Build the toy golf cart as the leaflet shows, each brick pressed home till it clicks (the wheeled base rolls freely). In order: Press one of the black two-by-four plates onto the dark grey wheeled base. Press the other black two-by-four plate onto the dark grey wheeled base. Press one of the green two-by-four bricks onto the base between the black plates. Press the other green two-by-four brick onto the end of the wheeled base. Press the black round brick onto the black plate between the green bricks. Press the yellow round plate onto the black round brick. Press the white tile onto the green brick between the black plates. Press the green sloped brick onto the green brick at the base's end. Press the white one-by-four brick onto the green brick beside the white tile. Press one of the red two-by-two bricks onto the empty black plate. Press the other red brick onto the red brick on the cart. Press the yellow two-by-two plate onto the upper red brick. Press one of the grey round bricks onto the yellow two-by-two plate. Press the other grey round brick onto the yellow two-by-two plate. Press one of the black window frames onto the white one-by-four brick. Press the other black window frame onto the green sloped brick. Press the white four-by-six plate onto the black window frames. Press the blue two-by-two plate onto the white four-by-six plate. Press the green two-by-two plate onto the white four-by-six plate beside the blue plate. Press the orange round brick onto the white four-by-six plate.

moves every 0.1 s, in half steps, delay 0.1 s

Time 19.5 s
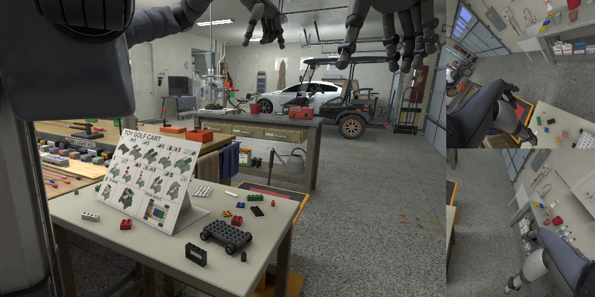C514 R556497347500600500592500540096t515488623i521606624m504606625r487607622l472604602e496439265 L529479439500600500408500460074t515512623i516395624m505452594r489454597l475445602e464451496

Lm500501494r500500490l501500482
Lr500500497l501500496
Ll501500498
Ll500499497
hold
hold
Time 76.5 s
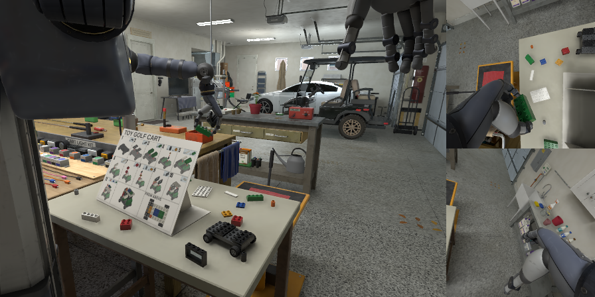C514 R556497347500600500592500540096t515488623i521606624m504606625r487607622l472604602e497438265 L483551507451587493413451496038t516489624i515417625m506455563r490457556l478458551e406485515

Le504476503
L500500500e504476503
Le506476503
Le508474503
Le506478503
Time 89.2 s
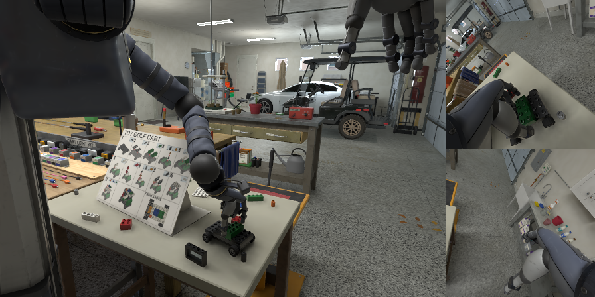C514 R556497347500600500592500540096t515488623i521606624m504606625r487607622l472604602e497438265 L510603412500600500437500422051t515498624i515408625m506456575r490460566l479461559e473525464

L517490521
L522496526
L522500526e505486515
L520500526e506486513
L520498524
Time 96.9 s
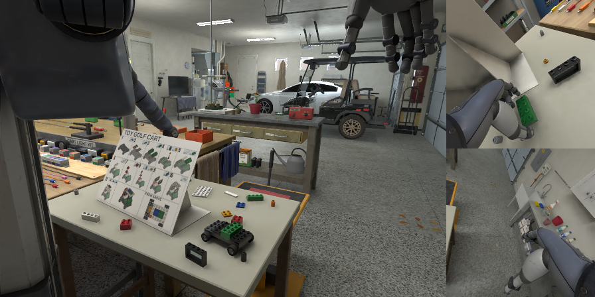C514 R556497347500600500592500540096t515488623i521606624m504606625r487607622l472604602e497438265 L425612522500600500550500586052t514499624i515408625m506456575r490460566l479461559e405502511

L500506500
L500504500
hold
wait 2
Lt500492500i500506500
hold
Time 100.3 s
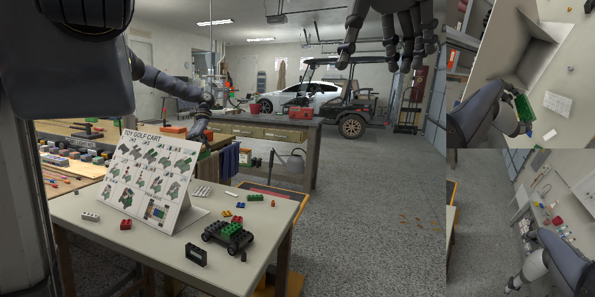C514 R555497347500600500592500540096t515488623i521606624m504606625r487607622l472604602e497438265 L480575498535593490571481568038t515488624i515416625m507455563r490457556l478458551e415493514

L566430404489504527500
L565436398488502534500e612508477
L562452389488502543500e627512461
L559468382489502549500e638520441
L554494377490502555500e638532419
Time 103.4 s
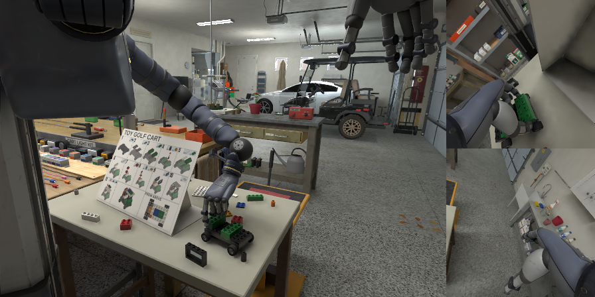C514 R556497347500600500592500540096t515488623i521606624m504606625r487607622l472604602e497438265 L496604424501600500563499577038t515488624i515417625m507455563r490457556l478458551e463519485

L500504498
L500508500
L500510500
L498512500
L498516502
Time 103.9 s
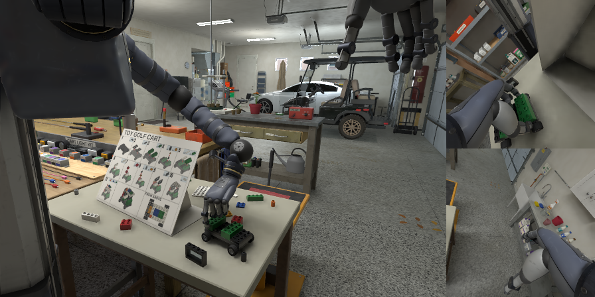C514 R555497347500600500592500540096t515488623i521606624m504606625r487607622l472604602e497438265 L497605423501600500563499577038t515488624i515416625m507455563r490457556l478458551e463520484

L496520501500500502500
L495524503
L495526503
L493526503
L493530503
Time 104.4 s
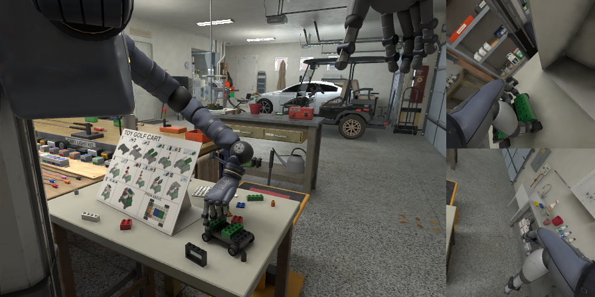C514 R555497347500600500592500540096t515488623i521606624m504606625r487607622l472604602e497438265 L497606423501600500563500577038t514488624i515417625m507455563r490457556l478458551e463521484

L493534503
L493532503
L502500502500500500500
L500500502
hold
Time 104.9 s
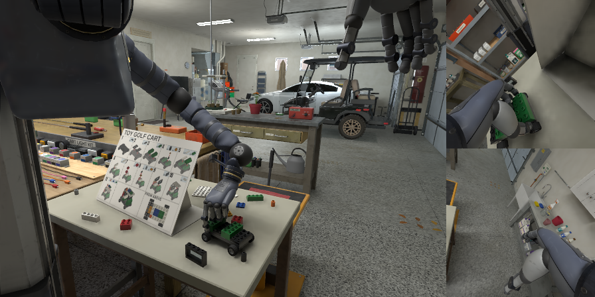C514 R555497347500600500592500540096t515488623i521606624m504606625r487607622l472604602e497438265 L496608423500600500563500577038t514489624i515417625m507455563r490457556l478458551e462522483

R500500500
hold
hold
L496496501
L496494501
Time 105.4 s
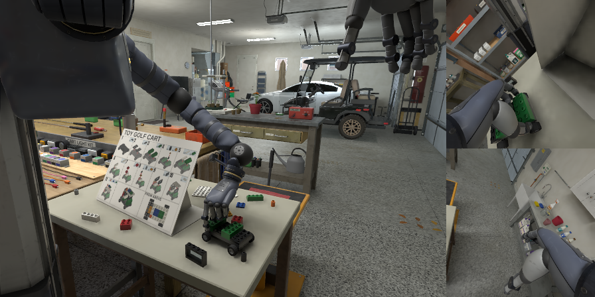C514 R555497347500600500592500540096t515488623i521606624m504606625r487607622l472604602e497438265 L497608423501600500563500577038t514489624i515417625m507455563r490457556l478458551e462522483

L500494500
hold
L500498500
hold
Lt503470495i503529495
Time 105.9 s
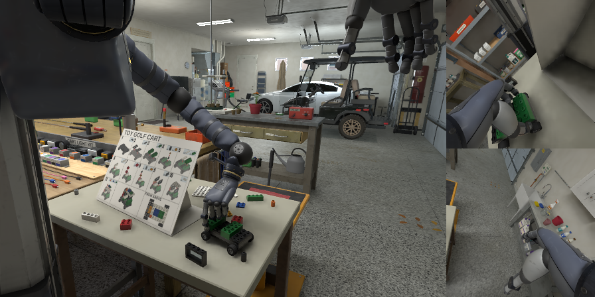C514 R555497347500600500592500540096t515488623i521606624m504606625r487607622l472604602e497438265 L496607423500600500563500577038t514489624i515417625m507455563r490457556l478458551e462521484

Lt501490499i501510499
Lt500501500i500499500
Lt500502500i500498500
Lt500503500i500497500
Lt500503500i500497500
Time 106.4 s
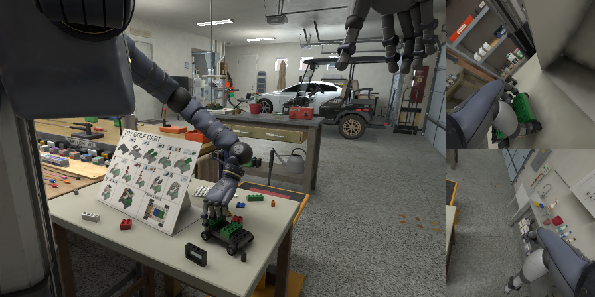C514 R556497347500600500592500540096t515488623i521606624m504606625r487607622l472604602e497438265 L496607423500600500563500577041t514491624i516415625m507455563r490457556l478458551e462521484

Lt500508500i499493500m500501505r500502503l501502503
Lt500505500i499496500m500502507r500504505l500501503
Lt501502500m500501507r500501505l500501504
Li500501500m500500506r500500503l500501502
Lr500500502l500500502
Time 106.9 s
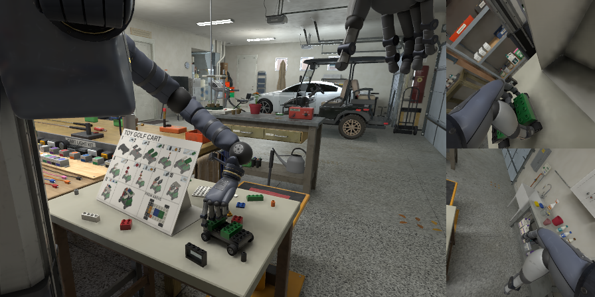C514 R556497347500600500592500540096t515488623i521606624m504606625r487607622l472604602e497438265 L496607423500600500563500577050t514498624i515409625m507457570r490460560l478459554e462521484

Lt500499500r500500502l501502503
Lr500500502
Lm500500501r500500502l501501503
Lr500500502
Lr500500502
L500498500
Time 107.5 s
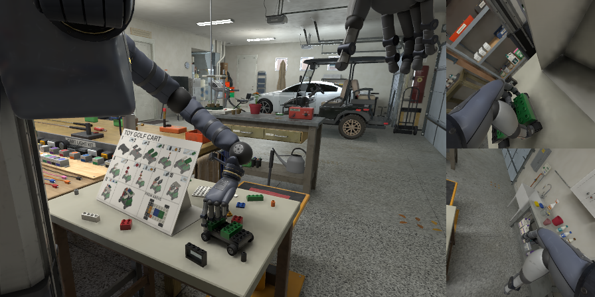C514 R556497347500600500592500540096t515488623i521606624m504606625r487607622l472604602e497438265 L496607423500600500563500577049t515497624i515410625m507457574r490459565l479461559e462521484

L500484500
L500472500
L500476500
L498486500
hold
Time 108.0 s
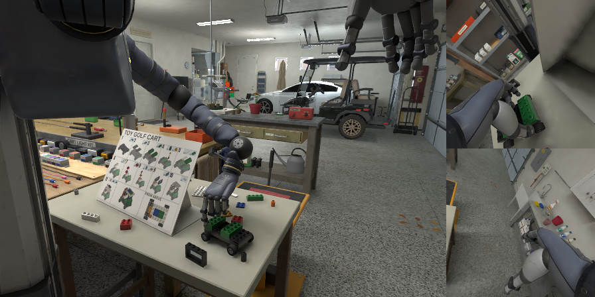C514 R555497347500600500592500540096t515488623i521606624m504606625r487607622l472604602e497438265 L496602423501600500563500577049t515497624i515410625m507457574r490459566l479461560e462519486

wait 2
Li500499500
L500500500t500503500i500495500
Lt500509500i500490500
Lt500513500i500488499
Lt500511499i500491498
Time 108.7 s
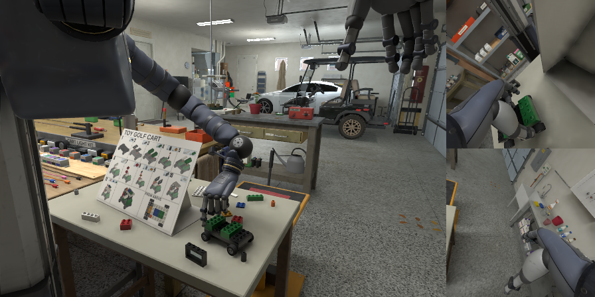C514 R555497347500600500592500540096t515488623i521606624m504606625r487607622l472604602e497438265 L496602423500600500563500577056t515501624i515403625m507457574r490459566l479461560e462519486

hold
hold
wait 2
L507498497t500492501i500508501
L514496490500502502500t500489501i500512501
L525492484t500487501
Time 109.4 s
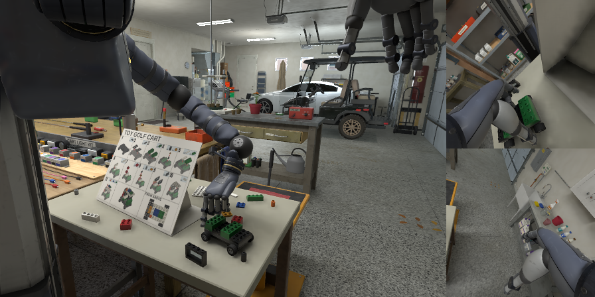C514 R555497347500600500592500540096t515488623i521606624m504606625r487607622l472604602e497438265 L497602423500600500563500577066t515510624i515400626m507457574r490459566l479461560e462519486

L532490479500504502500t500489496i500504498
L535488476502504502500t500489490i500507489
L533488473500504502500t501488483i501510484
L529488473500504500500t501491486i501510484e532492469
L526490470500504498500t501489492i501509492
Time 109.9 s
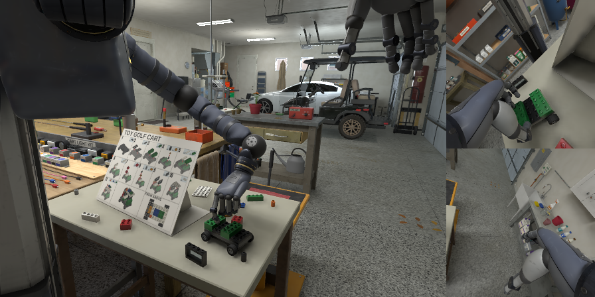C514 R556497347500600500592500540096t515488623i521606624m504606625r487607622l472604602e497438265 L505599417498600499566502575036t516488615i515419616m507457574r490459566l479461560e469519478

L524496468t500489497i501510497
L521500463500502498500t500498499i500502499
L517506462502500498500t500497499i500503499m500500498r500500499l500499499
L513510462t501500500i500504500m499500500r500501500l500499500
L511516463500498498500t500499500
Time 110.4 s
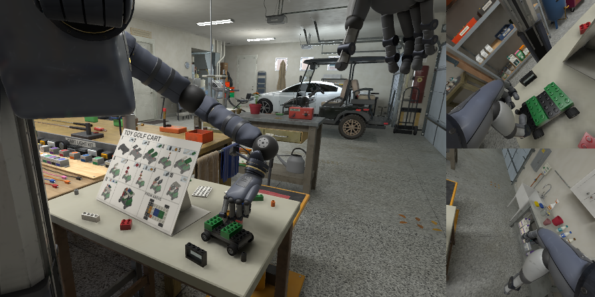C514 R555497347500600500592500540096t515488623i521606624m504606625r487607622l472604602e497438265 L511599408499600500567500574021t516478606i517428607m507456574r490459566l479461559e476519469

L509518463501498496500t500498500i500500501m500500501r500500501l500500501
L508522465t500496499i500503499m500500499r500500499l500500499
L508526467500498498500t500498500i500501500m501500500r500499500l500501500
L509528471t500499500i500503499
L510528475500498500500i500499501m500500501r500500501
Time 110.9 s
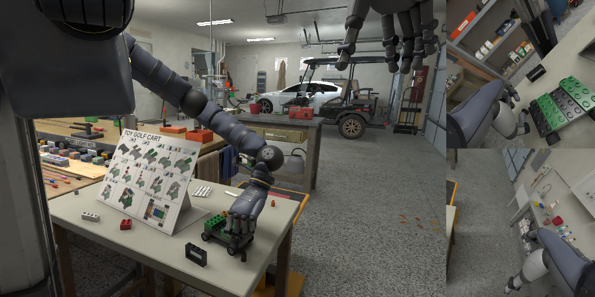C514 R555497347500600500592500540096t515488623i521606624m504606625r487607622l472604602e497438265 L514604398501600501566499575014t517474606i517433607m506457573r490460565l478461559e478523459

L509526481i500499500
L508524487500498502500
L505518495
L502510500498500500500
L500504502e496508497
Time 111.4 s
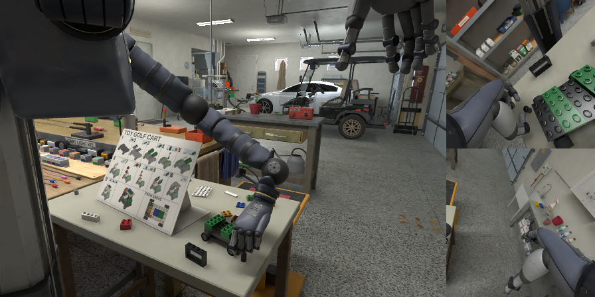C514 R556497347500600500592500540096t515488623i521606624m504606625r487607622l472604602e497438265 L516611394500600501565500576014t517474606i517432607m506457574r490460566l478461560e479526449

L500502502500500500500e494508497
hold
hold
L498506500
L496512499
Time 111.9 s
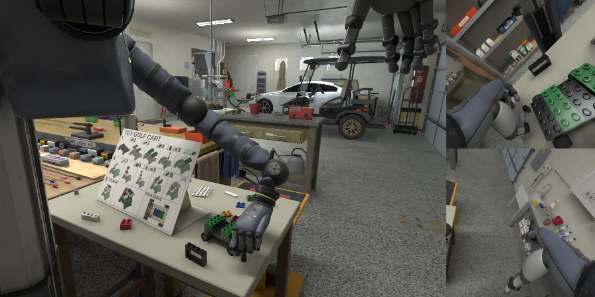C514 R555497347500600500592500540096t515488623i521606624m504606625r487607622l472604602e497438265 L516612394500600500565500576014t517474606i517432607m506457574r490460566l478461560e478527448

L496518501
L498520502
L500520500
L500516498
L500510500
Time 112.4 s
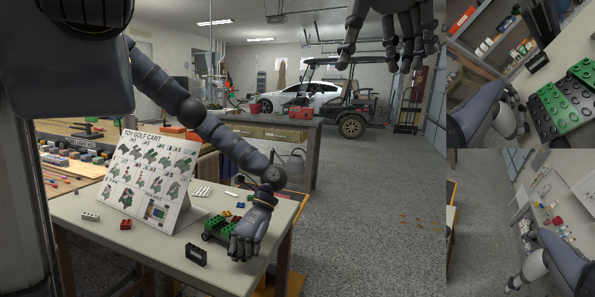C514 R555497347500600500592500540096t515488623i521606624m504606625r487607622l472604602e497438265 L516616394500600500565500576014t517474606i517432607m506457574r490460566l478461560e478529445

hold
hold
hold
Lt501496500i501505500
hold
Li500505500
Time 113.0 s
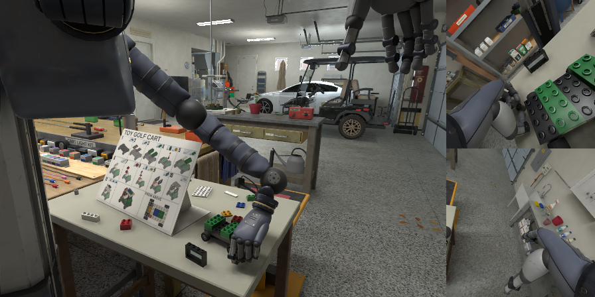C514 R555497347500600500592500540096t515488623i521606624m504606625r487607622l472604602e497438265 L516618394500600500565500576011t517472606i518435608m506457574r490460566l478461560e477529444

Lt500498500i500505500
Lt500498500i500505500
Lt500498500i501505500
Lt500500501i500501500
Lt500498499i500503498m500500499r500500499l501500499
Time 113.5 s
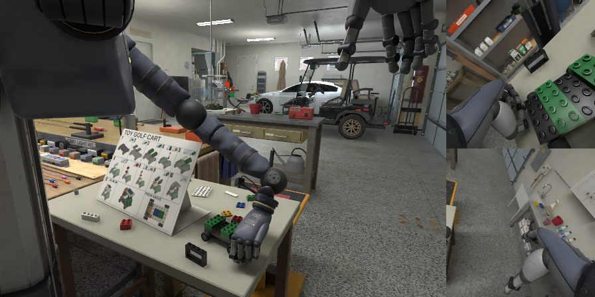C514 R556497347500600500592500540096t515488623i521606624m504606625r487607622l472604602e497438265 L516618394500600500565500576005t518469606i518441608m506457574r490460566l478461560e477529444

Lt501494497i501506496m500500497r500500497l501500497
Lt501492495i502508495
Lm500500497r500500497l501500497
Lt500492497i501510496m500500497r500500497l501499497
Lm500500497r500500497
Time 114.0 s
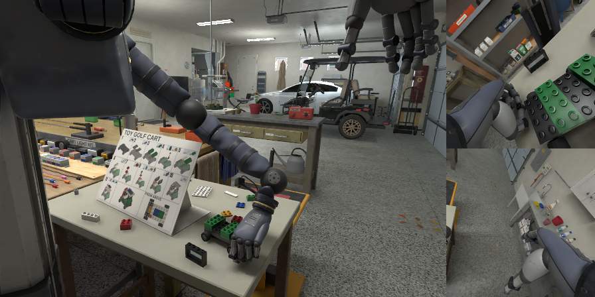C514 R556497347500600500592500540096t515488623i521606624m504606625r487607622l472604602e497438265 L516618394500600501565500576003t518467606i519441608m506457571r490460563l479461557e477529444

Li502510495m500500497r500500497l500500498
Lt500492496m500500497r500500497l500500498
L500498500
L500490500500500498500m500500497r500499498l500499498
L500474498503502494500
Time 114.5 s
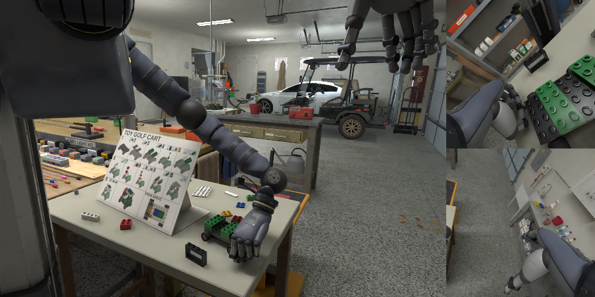C514 R556497347500600500592500540096t515488623i521606624m504606625r487607622l472604602e497438265 L516617394500600501565500576003t518467606i518441608m506457566r491460558l479460553e477529444

L500458498506506489500
L498438502512516480500m500499498r499499499l500499499e502478557
L494418509517528471500e506466568
L484406520518536469500e512450569
L470404543515546482500m500499500r500499499l500499500
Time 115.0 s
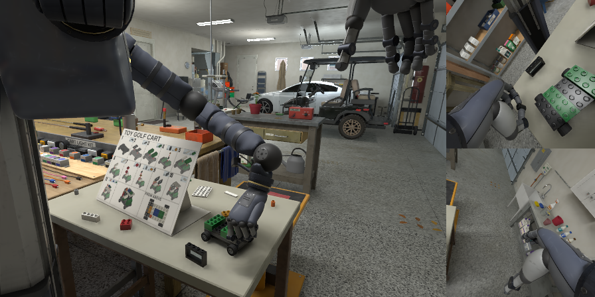C514 R556497347500600500592500540096t515488623i521606624m504606625r487607622l472604602e497438265 L516601395520598509574479564004t518467606i518441608m506456563r490459557l478459551e478524457

L460406564512552502500
L463410573510552522500
L469412574512550535500
L475414571513548541500e530436505
L481410564515544543500e534434494
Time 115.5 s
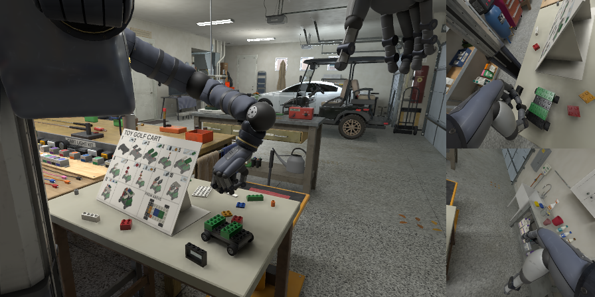C514 R555497347500600500592500540096t515488623i521606624m504606625r487607622l472604602e497438265 L506576414513598511596484521004t518467606i518441608m506455563r490458556l478458551e481508471

L488404559516532546500e532426489
L492414547511510541500e521440496
L494460521499474520500e494478521
L492510497490446498500
L491548484489436484500
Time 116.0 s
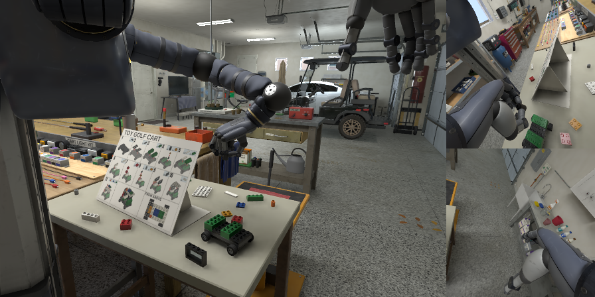C514 R556497346500600500592500540096t515488623i521606624m504606625r487607622l472604602e497438265 L503558425487598516598510517004t518467606i518441608m506455563r490458556l478458551e486493473

L489570480490436478500
L488592476494438477500e450546542
L488610474498444475500e452550528
L490620478500454478500e457558513
L493618484501466484500e468558496
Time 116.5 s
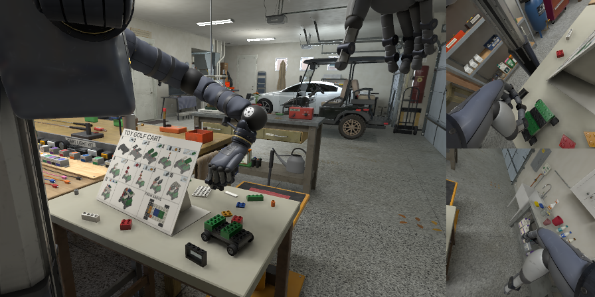C514 R555497347500600500592500540096t515488623i521606624m504606625r487607622l472604602e497438265 L500582419502600507574494567004t518467606i518441608m506455563r490458556l478458551e474505484

L494596491502482490500e480546488
L497568495501492492500e490532486
L498544498
L500524498501500496500
L500512500
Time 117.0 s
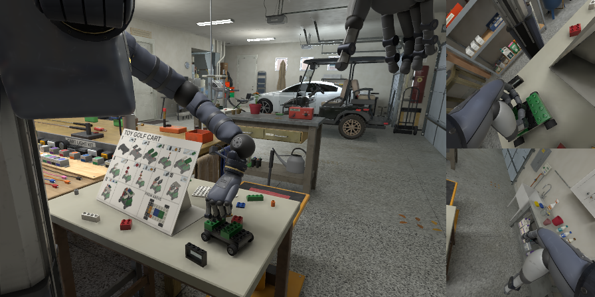C514 R556497347500600500592500540096t515488623i521606624m504606625r487607622l472604602e497438265 L500601417507599509564488576004t518467606i518441608m506455563r490458556l478458551e469516482

L500506500502500498500
hold
L500500500
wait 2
L498506500500500498500
L498510500
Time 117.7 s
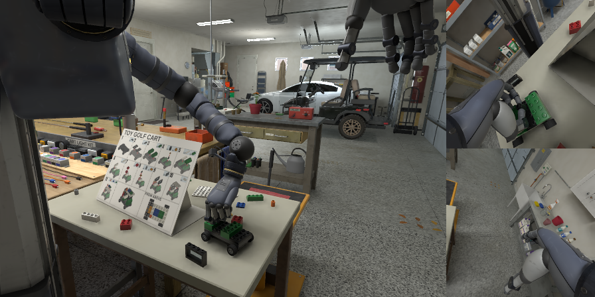C514 R556497347500600500592500540096t515488623i521606624m504606625r487607622l472604602e497438265 L500603417509599511564486575004t518467606i518441608m506455563r490458556l478458551e469517481

L498512500500500498500
L498512500
L498510502
L497506504
L498504502
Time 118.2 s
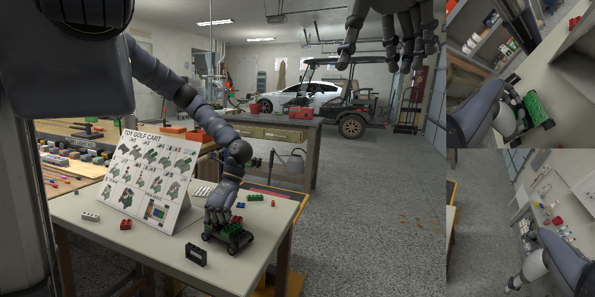C514 R555497347500600500592500540096t515488623i521606624m504606625r487607622l472604602e497438265 L499606417510599511564485575004t518467606i518441608m506455563r490458556l478458551e468518481

L498504500
L500504500
L502502502
L504500503493500507500
L503500505486500512500
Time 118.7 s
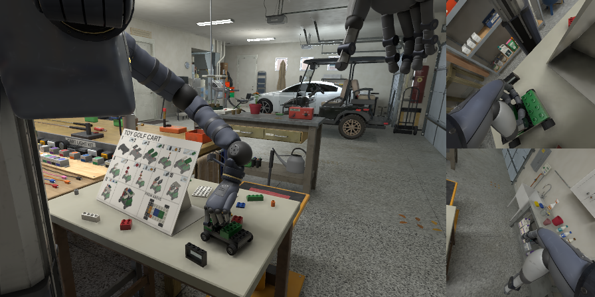C514 R555497347500600500592500540096t515488623i521606624m504606625r487607622l472604602e497438265 L499607417510599511564485575004t518467606i518441608m506455563r490458556l478458551e468518480

L503502505483500513500
L503502505483500513500
L502504502488500508500
L500506502497500504500
L500506500
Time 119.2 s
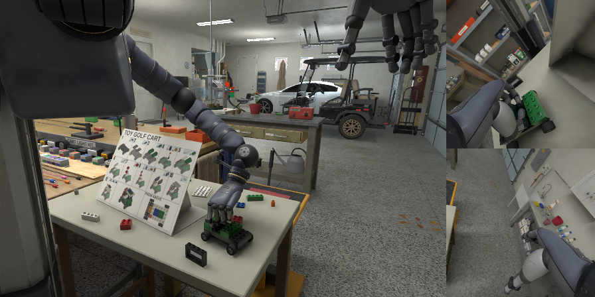C514 R555497347500600500592500540096t515488623i521606624m504606625r487607622l472604602e497438265 L500607418500600497565502576004t518467606i518441608m506455563r490458556l478458551e467522479

L500506500
L500506500
hold
hold
hold
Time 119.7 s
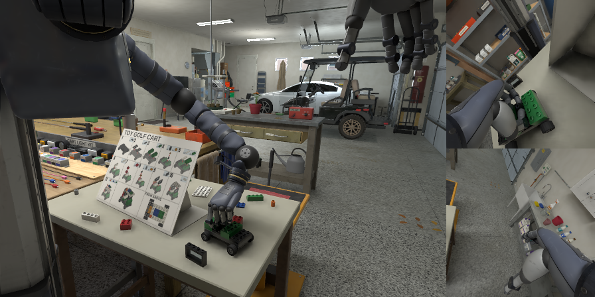C514 R555497347500600500592500540096t515488623i521606624m504606625r487607622l472604602e497438265 L500608418499600498565502576004t518467606i518441608m506455563r490458556l478458551e467522478

hold
hold
L498506500
L498508502
hold
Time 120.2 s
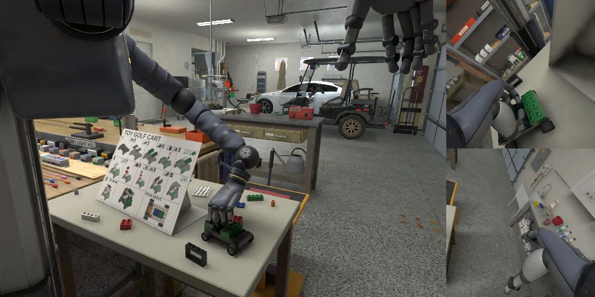C514 R555497347500600500592500540096t515488623i521606624m504606625r487607622l472604602e497438265 L500608418499600498565502576004t518467606i518441608m506455563r490458556l478458551e467522478

hold
hold
hold
L498508500
hold
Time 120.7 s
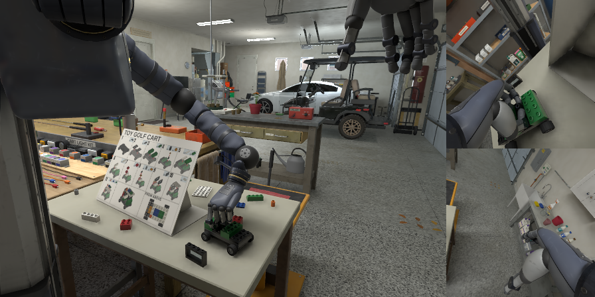C514 R555497347500600500592500540096t515488623i521606624m504606625r487607622l472604602e497438265 L500608418499600498565502576004t518467606i518441608m506455563r490458556l478458551e467522478

hold
L498510500
hold
hold
hold
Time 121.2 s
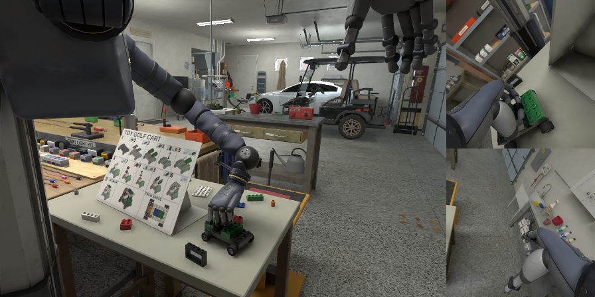C514 R555497347500600500592500540096t515488623i521606624m504606625r487607622l472604602e497438265 L500608418499600498565502576004t518467606i518441608m506455563r490458556l478458551e467522478

L498504500
L498502500
hold
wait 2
Lt500496498i501505497
L500502500t500500499i500501500
